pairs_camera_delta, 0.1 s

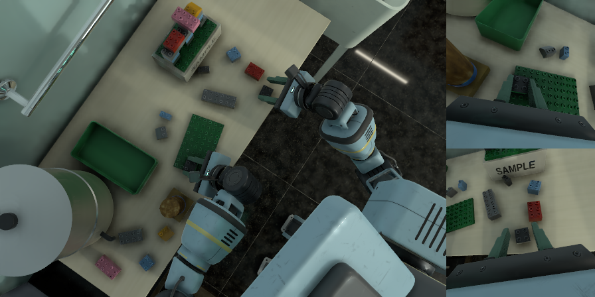R 122 -163 986, -62 -25 74, 45 -89 8, 46. L -90 50 985, -65 -17 74, 34 -94 8, 30. Base. Camera 1014, -1 -9 -100

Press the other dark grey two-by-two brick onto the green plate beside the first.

R: position x=+0 y=+0 z=+0 | L: position x=+1 y=+2 z=+11 rotation rx=-0.5 ry=+0.9 rz=-0.1 grip=-30
